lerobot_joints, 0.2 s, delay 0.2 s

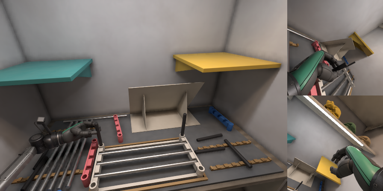R joints 133 39 -50 88 -93 87 -149, 382 -103 723, 52 31 -80, 69 40 60, 17, tips 15 30 124, 24 62 125, 6 62 126, -10 40 67, -21 39 59. L joints -7 43 25 81 131 -67 4, 445 409 145, 18 -98 1, -98 -18 7, 13, tips 15 -33 124, 24 -60 125, 7 -62 126, -10 -43 56, -22 -42 51. Torso joints 306. Base. Head 22 23. Camera 116 35 533, 83 35 -44, 38 -93 -2
{"right_j1.pos": 133.1, "right_j2.pos": 39.4, "right_j3.pos": -50.4, "right_j4.pos": 88.5, "right_j5.pos": -92.8, "right_j6.pos": 87.3, "right_j7.pos": -149.3, "right_grip.pos": 17, "right_thumb_x.pos": 15.4, "right_thumb_y.pos": 30.4, "right_thumb_z.pos": 124.1, "right_index_x.pos": 23.6, "right_index_y.pos": 62.4, "right_index_z.pos": 125.3, "right_middle_x.pos": 6.0, "right_middle_y.pos": 61.9, "right_middle_z.pos": 125.5, "right_ring_x.pos": -9.9, "right_ring_y.pos": 40.0, "right_ring_z.pos": 66.5, "right_little_x.pos": -21.0, "right_little_y.pos": 39.2, "right_little_z.pos": 59.5, "left_j1.pos": -7.3, "left_j2.pos": 42.9, "left_j3.pos": 24.8, "left_j4.pos": 81.0, "left_j5.pos": 131.0, "left_j6.pos": -66.9, "left_j7.pos": 4.1, "left_grip.pos": 14, "left_thumb_x.pos": 15.0, "left_thumb_y.pos": -32.8, "left_thumb_z.pos": 124.2, "left_index_x.pos": 24.1, "left_index_y.pos": -60.2, "left_index_z.pos": 125.4, "left_middle_x.pos": 6.5, "left_middle_y.pos": -61.5, "left_middle_z.pos": 126.2, "left_ring_x.pos": -9.9, "left_ring_y.pos": -42.6, "left_ring_z.pos": 56.1, "left_little_x.pos": -21.8, "left_little_y.pos": -42.1, "left_little_z.pos": 50.9, "t1.pos": 306.3, "forward.pos": 0.0, "left.pos": 0.0, "turn_left.pos": 0.0, "pan.pos": 22.3, "tilt.pos": 22.8}

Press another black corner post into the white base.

{"right_j1.pos": 116.9, "right_j2.pos": 49.2, "right_j3.pos": -48.4, "right_j4.pos": 101.7, "right_j5.pos": -88.3, "right_j6.pos": 78.5, "right_j7.pos": -150.5, "right_grip.pos": 5, "right_thumb_x.pos": 15.7, "right_thumb_y.pos": 40.2, "right_thumb_z.pos": 121.5, "right_index_x.pos": 23.4, "right_index_y.pos": 56.8, "right_index_z.pos": 123.8, "right_middle_x.pos": 6.0, "right_middle_y.pos": 56.4, "right_middle_z.pos": 123.7, "right_ring_x.pos": -9.9, "right_ring_y.pos": 40.0, "right_ring_z.pos": 65.5, "right_little_x.pos": -21.1, "right_little_y.pos": 39.2, "right_little_z.pos": 58.3, "left_j1.pos": -5.0, "left_j2.pos": 46.1, "left_j3.pos": 26.7, "left_j4.pos": 73.9, "left_j5.pos": 132.2, "left_j6.pos": -72.6, "left_j7.pos": 3.7, "left_grip.pos": 28, "left_thumb_x.pos": 15.0, "left_thumb_y.pos": -24.9, "left_thumb_z.pos": 123.9, "left_index_x.pos": 23.6, "left_index_y.pos": -68.0, "left_index_z.pos": 125.1, "left_middle_x.pos": 6.3, "left_middle_y.pos": -68.5, "left_middle_z.pos": 125.7, "left_ring_x.pos": -9.9, "left_ring_y.pos": -41.6, "left_ring_z.pos": 60.1, "left_little_x.pos": -21.8, "left_little_y.pos": -40.1, "left_little_z.pos": 53.9, "t1.pos": 306.3, "forward.pos": 0.0, "left.pos": -0.1, "turn_left.pos": 0.0, "pan.pos": 22.3, "tilt.pos": 22.8}
